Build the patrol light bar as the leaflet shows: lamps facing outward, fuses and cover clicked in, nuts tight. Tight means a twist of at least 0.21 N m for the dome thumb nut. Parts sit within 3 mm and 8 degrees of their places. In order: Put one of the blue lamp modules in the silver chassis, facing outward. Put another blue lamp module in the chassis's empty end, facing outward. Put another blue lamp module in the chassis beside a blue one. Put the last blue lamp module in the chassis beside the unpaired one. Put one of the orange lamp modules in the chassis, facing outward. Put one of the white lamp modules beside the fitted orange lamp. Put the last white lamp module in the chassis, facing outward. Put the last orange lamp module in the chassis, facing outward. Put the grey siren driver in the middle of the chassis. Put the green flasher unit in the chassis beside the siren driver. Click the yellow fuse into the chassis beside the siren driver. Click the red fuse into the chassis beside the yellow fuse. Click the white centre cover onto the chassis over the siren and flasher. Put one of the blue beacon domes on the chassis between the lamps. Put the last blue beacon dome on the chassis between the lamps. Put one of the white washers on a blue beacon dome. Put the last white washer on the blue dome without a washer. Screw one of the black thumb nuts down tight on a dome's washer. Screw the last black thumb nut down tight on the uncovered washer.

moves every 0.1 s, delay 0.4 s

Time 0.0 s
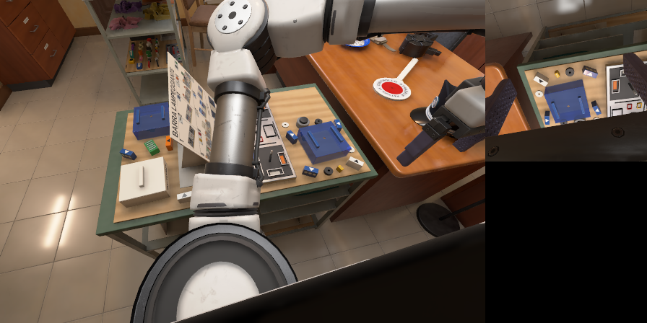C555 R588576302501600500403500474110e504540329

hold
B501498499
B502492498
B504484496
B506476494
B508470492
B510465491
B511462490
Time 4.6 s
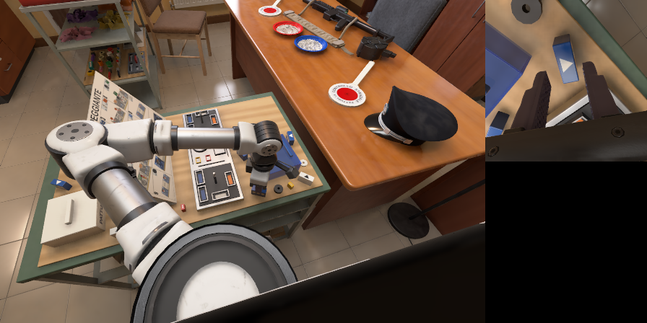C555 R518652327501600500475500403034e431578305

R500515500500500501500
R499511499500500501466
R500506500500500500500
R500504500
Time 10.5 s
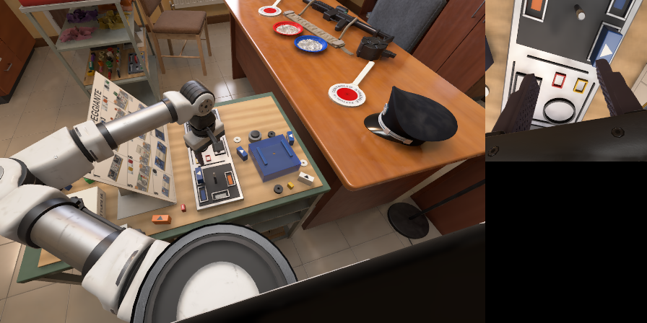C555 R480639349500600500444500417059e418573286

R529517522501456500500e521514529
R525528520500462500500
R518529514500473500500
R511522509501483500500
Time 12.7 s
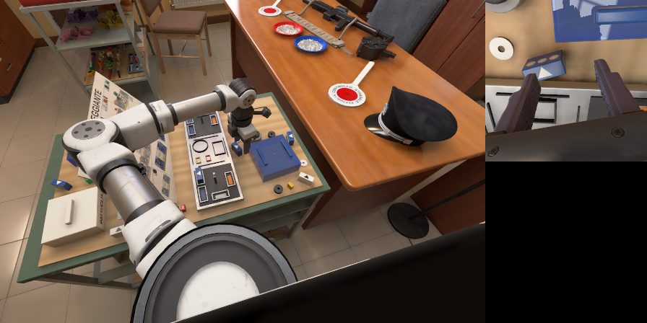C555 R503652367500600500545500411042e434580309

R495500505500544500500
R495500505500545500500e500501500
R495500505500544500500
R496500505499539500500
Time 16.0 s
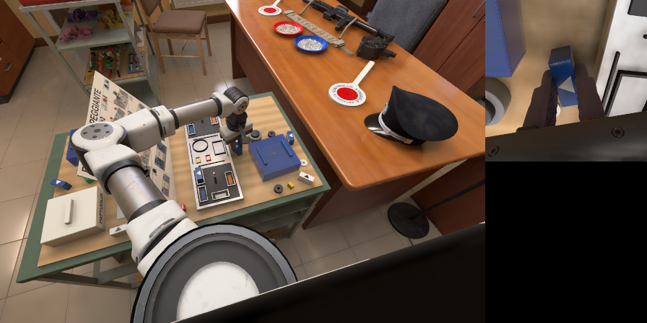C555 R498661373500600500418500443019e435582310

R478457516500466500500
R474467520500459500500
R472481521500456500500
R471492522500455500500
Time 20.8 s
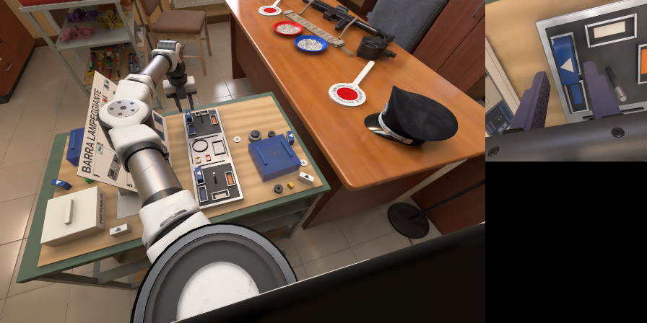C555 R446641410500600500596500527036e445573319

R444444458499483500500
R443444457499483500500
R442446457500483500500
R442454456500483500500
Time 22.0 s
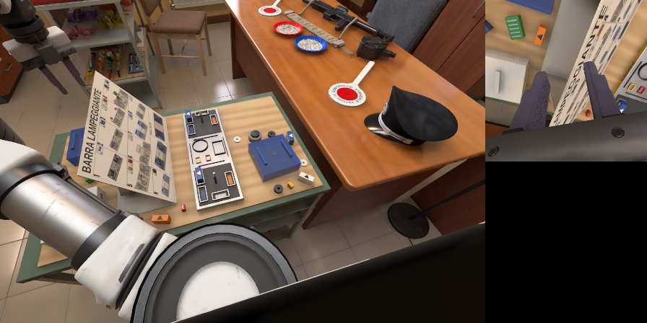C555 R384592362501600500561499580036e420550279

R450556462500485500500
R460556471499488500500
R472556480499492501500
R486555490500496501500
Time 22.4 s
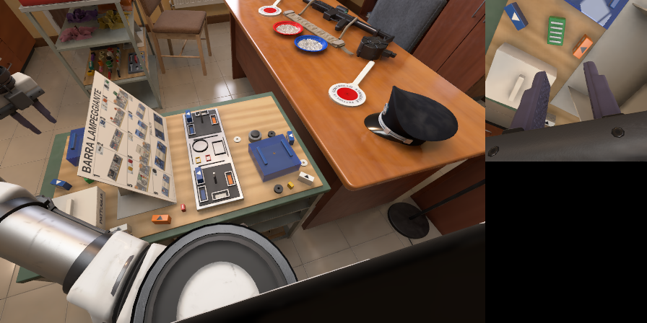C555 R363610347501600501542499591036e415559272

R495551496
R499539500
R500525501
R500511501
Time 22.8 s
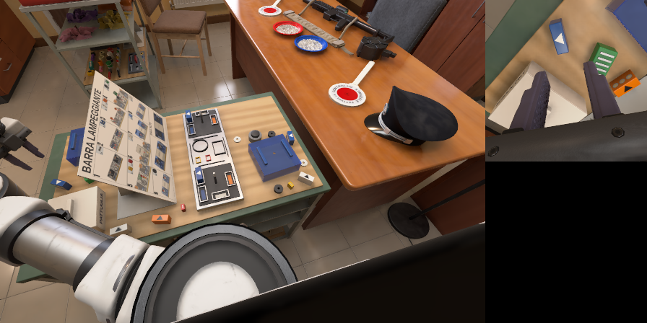C555 R346637333501600500524500597036e413575274

hold
hold
R500508500
R500516500
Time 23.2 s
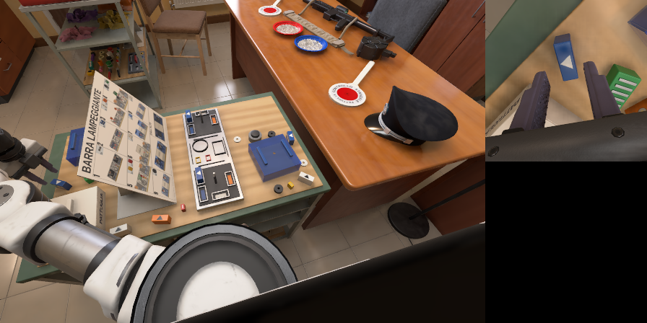C555 R345651332501600500524499597036e414582275

R501522500
R501520500
R501517499
R500511500500500500464
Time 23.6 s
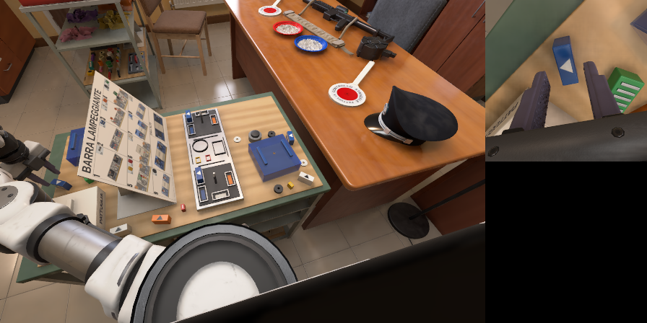C555 R345655332501600500524499597036e414583276

R500506500
R500503501
hold
R500501500
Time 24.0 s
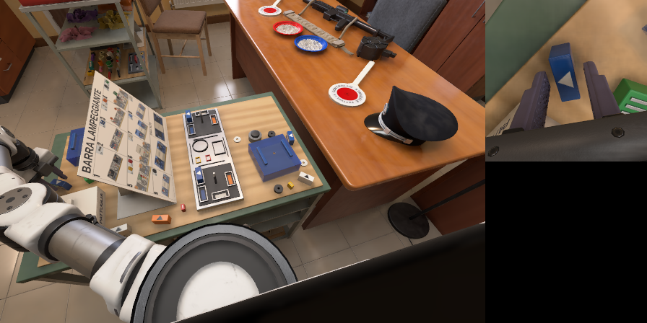C555 R345662332501600500524499597036e415587277

hold
hold
hold
hold
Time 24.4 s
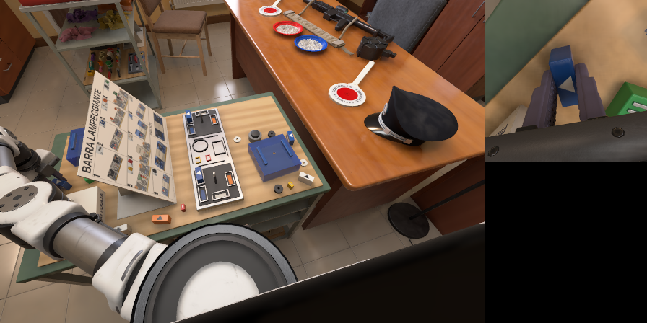C555 R345663332501600501524499597019e416588278

R500493500
R500484500
R500469500
R500458500
R500450500
R501448500
R502447501500501500500
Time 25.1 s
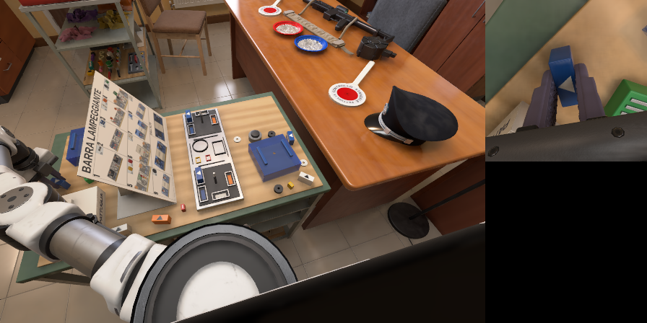C555 R345659332501600500524500597019e414584276

R506447503500502500500
R516447510500505500500
R527447516500508500500
R540447523500511500500
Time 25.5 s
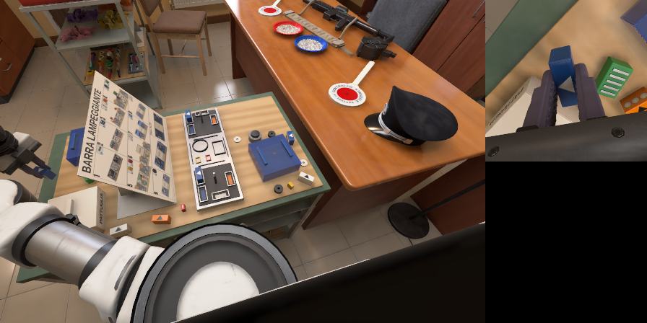C555 R345638332500600500524499597019e413573272

R551447529500514499500
R557447533499516499500
R559448534500517499500
R559452535500517499500
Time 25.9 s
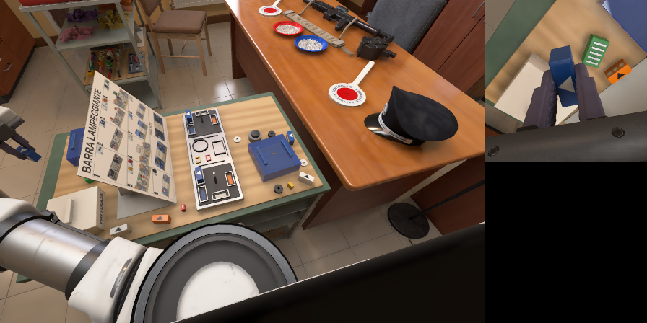C555 R351619336500600501531499595019e413563269

R559459534500517499500
R559476535500517499500
R558495534500517500500
R558517534500516500500
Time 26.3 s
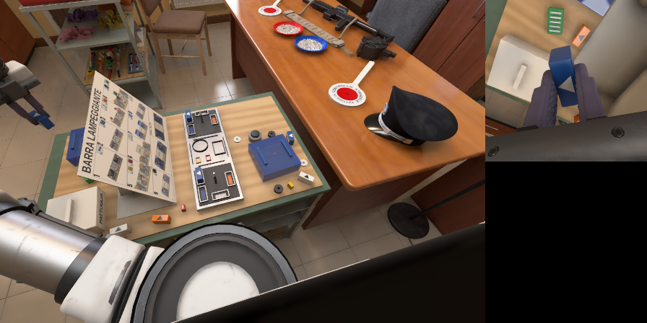C555 R377594351500600501553500585019e417548271

R558534535500516500500
R558547534500517499500
R558552534500517499500
R559553534500517499500
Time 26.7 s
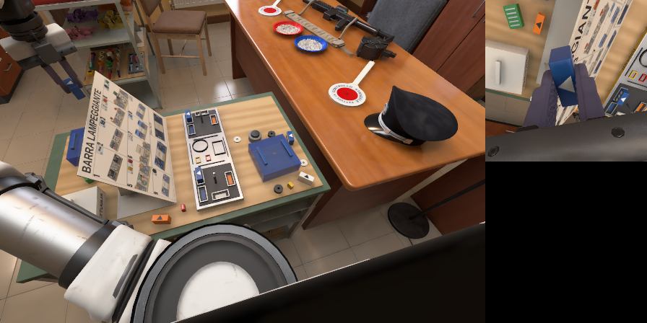C555 R401586365500600500572500569019e421545279

R558552534500516500500
R554552531501515500500
R548552528501514500500
R536553521501511500500
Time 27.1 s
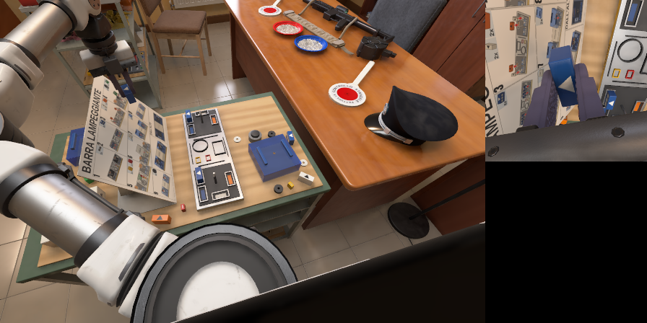C555 R425606379501600500587500550019e424554291

R524553514500507500500
R511551506
R503546502
R500535500
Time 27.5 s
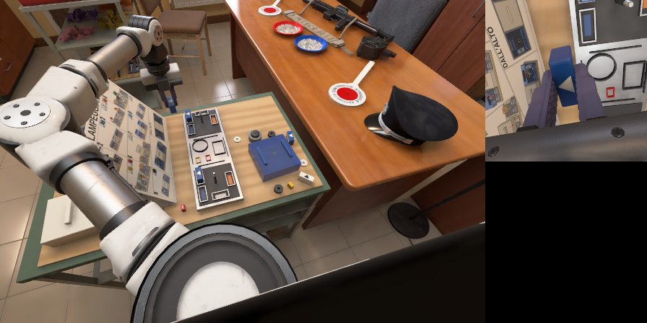C555 R447628392501600499595500530019e431565304

R499522500
R500510500
hold
hold
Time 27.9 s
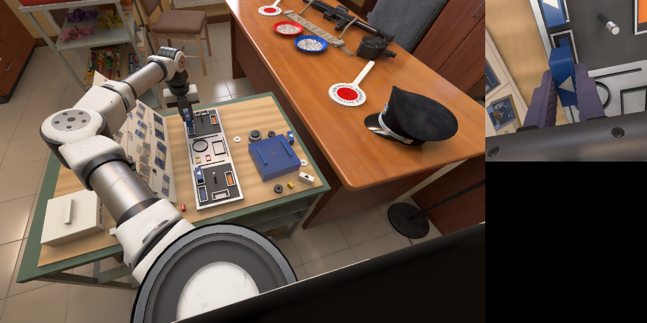C555 R451648394501600499596500527019e433575307

hold
R499501500
R499503500
R500505500500501499500
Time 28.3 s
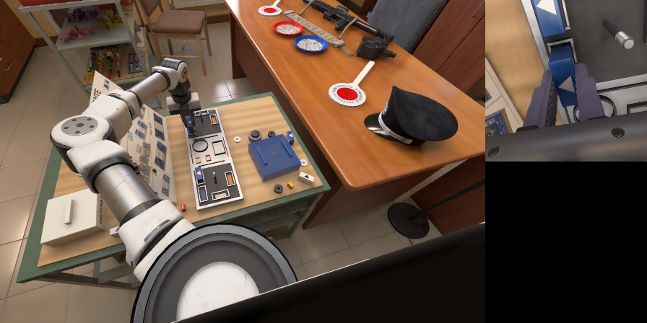C555 R451652394501600499596500527019e433577308

R500507500
R500508500500500500500
R500508500
R500505500
hold
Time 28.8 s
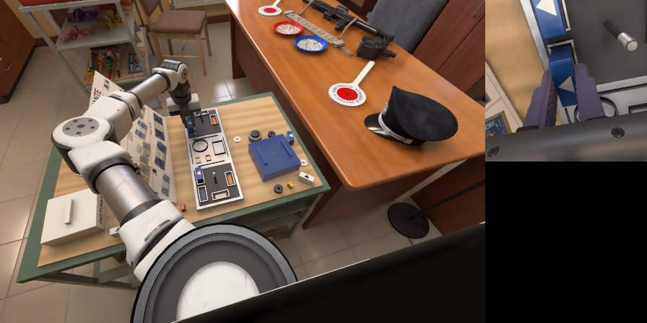C555 R451654394501600499597499526019e433578308

hold
R500501500500500500513
hold
hold
hold
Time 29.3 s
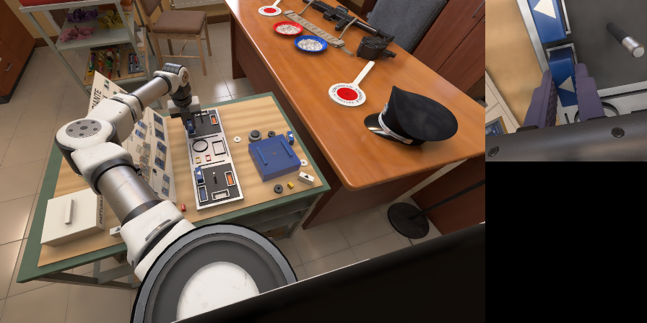C555 R451656395501600500596499526019e433579308

R500500500
hold
hold
hold
R500493500
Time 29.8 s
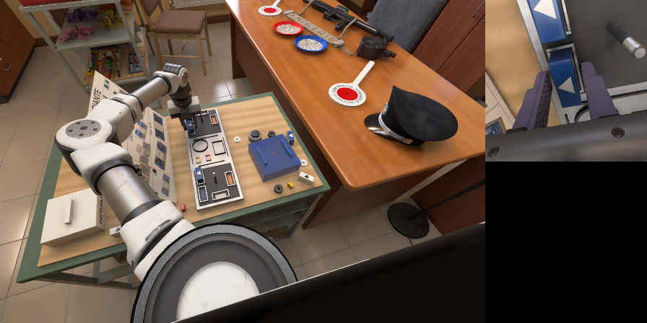C555 R451656394501600500596499526032e433579308

R500484500
R501471500
R504462499500500500494
R514465499500501500500
R527476498
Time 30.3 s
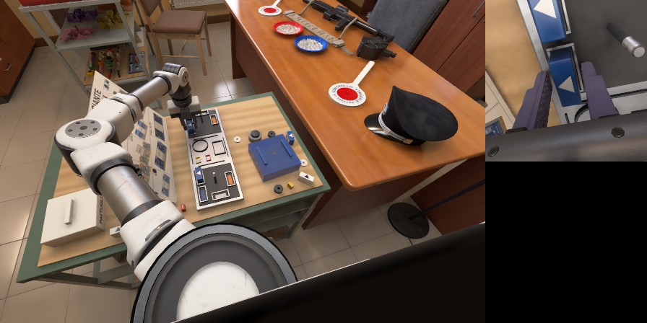C555 R451654394501600500596499526032e433577307

R544489497500502500500
R556497495500503500500
R564500494500503500500
R567500494500503500500e518501517
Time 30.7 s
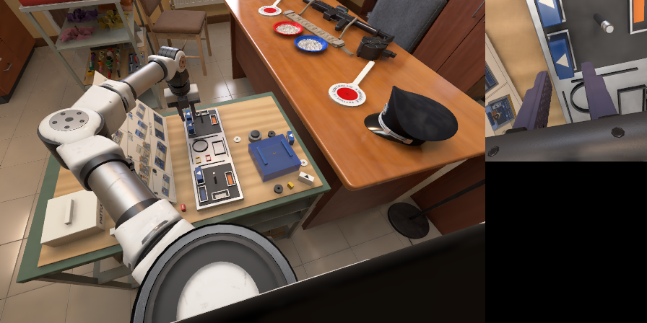C555 R455641394501600500597499526032e433570307

R568500494500504500500
R568501494500504500500
R568500495500503500500
R568500495500503499500
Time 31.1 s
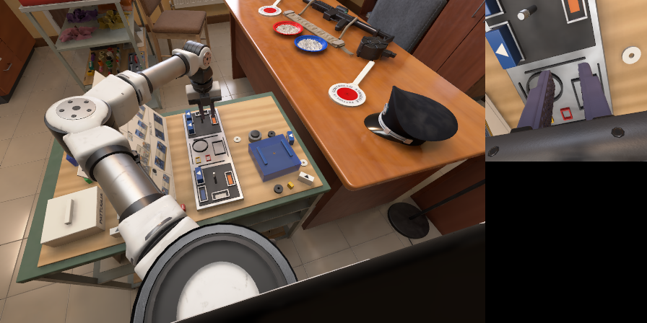C555 R478639392500600500598500522026e439568313

R567500494500503499500
R567501494500503500500
R567502494500504500500
R565507494500504500500
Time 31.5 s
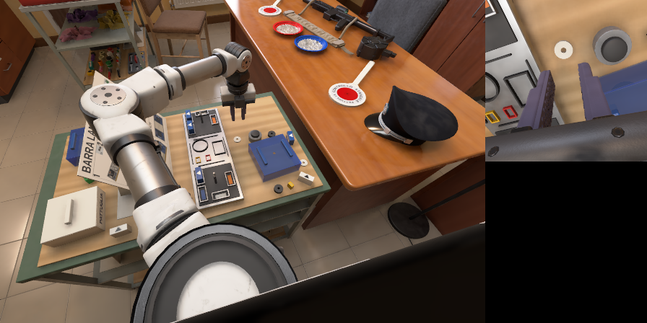C555 R507639390500600500598500517026e451568322

R556518495
R545529496500502500500
R529529498
R516521499
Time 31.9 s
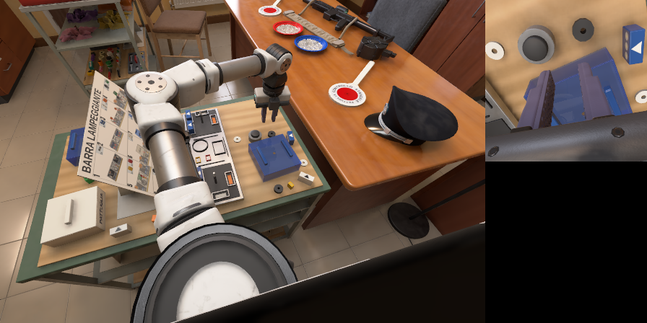C555 R535640387500600500599500512026e468569331

R505510500
hold
R500500500
hold
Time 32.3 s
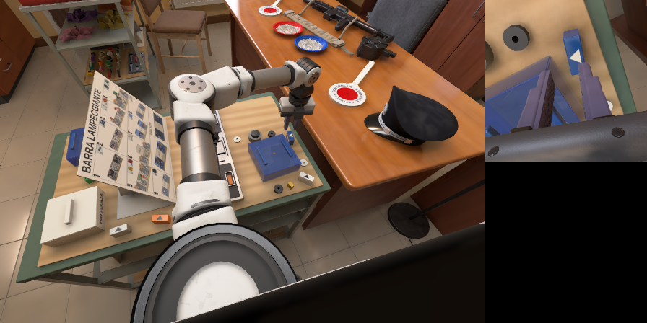C555 R551650386500600499600500510026e479575335

R500502500
R500509500
R500517500
R501521500500501500500
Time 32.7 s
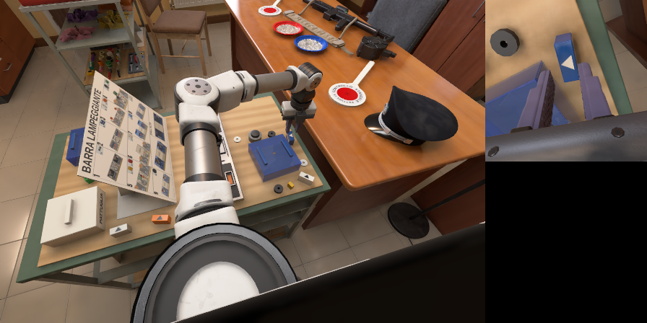C555 R552652386500600500600500510026e479576335

R501521501
R501517500
R501511500
R500505500
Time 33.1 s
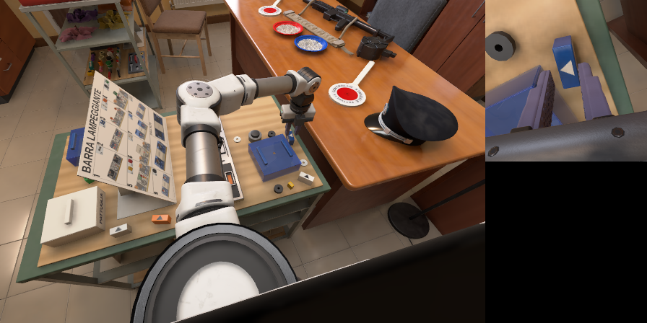C555 R552657386500600500600500509026e480579335

hold
hold
R500500500500500500474
hold
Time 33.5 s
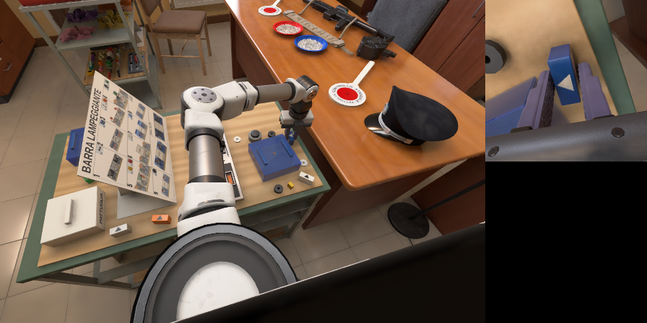C555 R552662386500600499600500509026e481582335

hold
hold
hold
hold
R500492500
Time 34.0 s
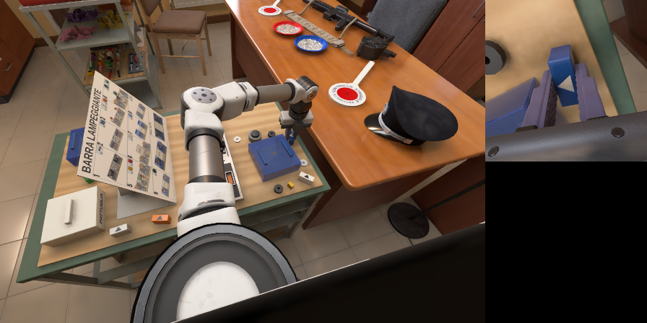C555 R552663386500600500600500509019e481582335

R500483500
R500467500
R498455499
R491448493
R481451485500499500500
R468463475500498500500
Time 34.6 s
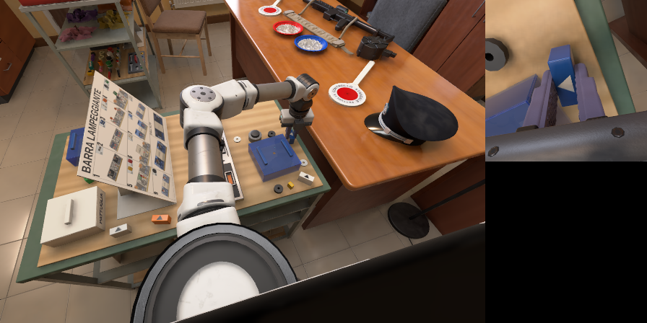C555 R552658386500600500600500509019e480578335

R456476466499497500500
R449489460499496500500e442490472
R445497458499496500500
R444500456499497500500
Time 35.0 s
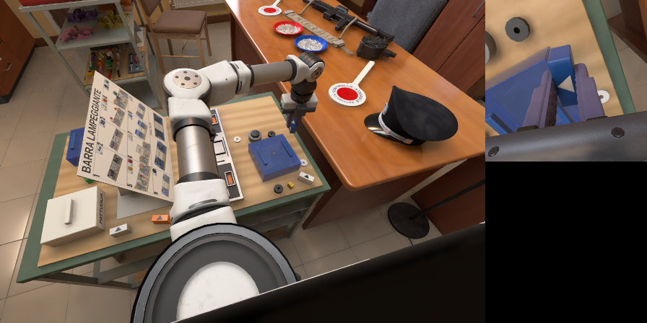C555 R547638382500600501600500510019e469566331

R443500456499497500500
R443501455499496500500
R443501456499496500500
R444501456499496500500
